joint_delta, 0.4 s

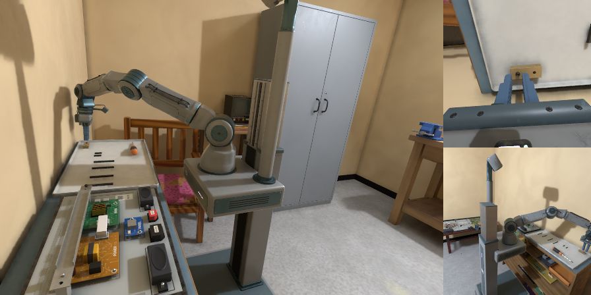R joints 26 64 -39 52 38 73 -57, 580 -457 48, 4 0 -100, 1 100 0, 17. Torso joints 486. Base. Camera 434 863 417, -39 -87 -30, -92 38 9

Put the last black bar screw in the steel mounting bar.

R500506504505501489498500 B500500500
